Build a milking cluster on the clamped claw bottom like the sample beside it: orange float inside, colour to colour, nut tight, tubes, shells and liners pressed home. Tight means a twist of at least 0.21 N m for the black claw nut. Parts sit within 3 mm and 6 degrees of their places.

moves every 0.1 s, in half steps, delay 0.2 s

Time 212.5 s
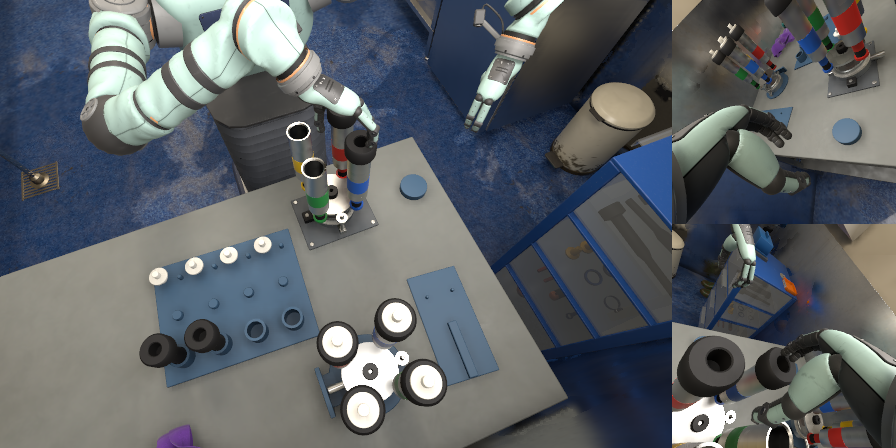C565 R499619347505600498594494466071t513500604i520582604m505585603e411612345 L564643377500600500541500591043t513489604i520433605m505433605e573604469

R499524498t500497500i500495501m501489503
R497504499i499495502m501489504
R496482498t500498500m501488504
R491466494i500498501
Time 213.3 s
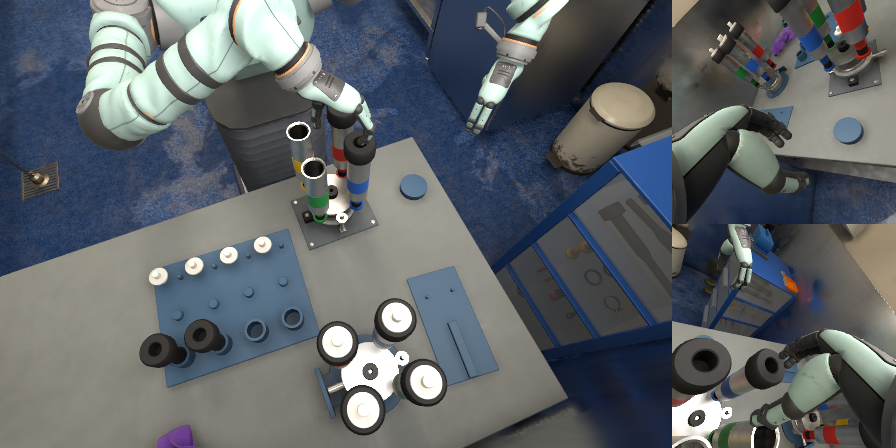C565 R497612344501600500594499466065t512498604i520578606m506573607e410605346 L565643376500600500541500591043t513489604i520433605m505433605e573603469

R433516422500506500500e457532487
R433522422500508500500
R433526426498508501500
R432530429498508501500
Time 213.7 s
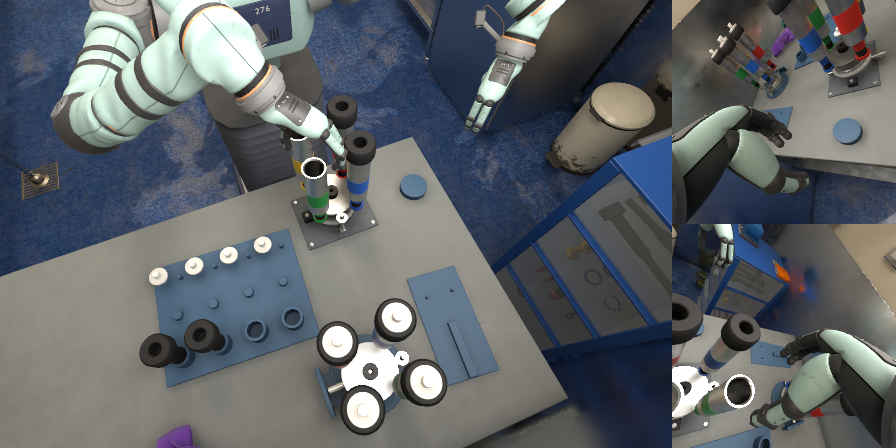C565 R482615326501600500592499461070t512498604i520581605m505580605e399610343 L564643376500600500541500591043t513489604i520433605m505433605e573603469

R431530427500508500500
R433534426501508502500
R436536427501508502500
R437538429498508501500
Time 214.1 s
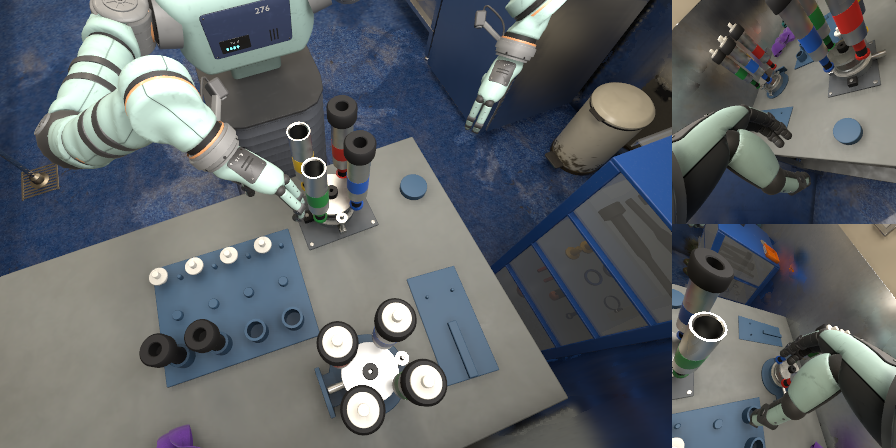C565 R470621312501600500590500456070t512498604i520581605m505580605e389617342 L564643376500600500541500591043t513489604i520433605m505433605e573603469

R435540430497508499500
R436542431500508500500
R436546431500508500500
R439548432498508501500
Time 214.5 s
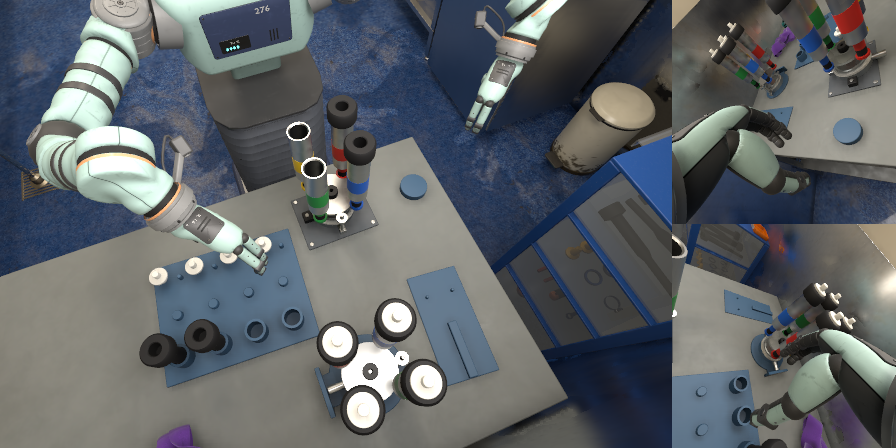C565 R456630295500600500587500451070t512498604i520581605m505580605e382622343 L564643376500600500541500591043t513489604i520433605m505433605e573603469

R441552435498508501500
R447556441498508501500
R453558451498506501500
R470554471499504498500
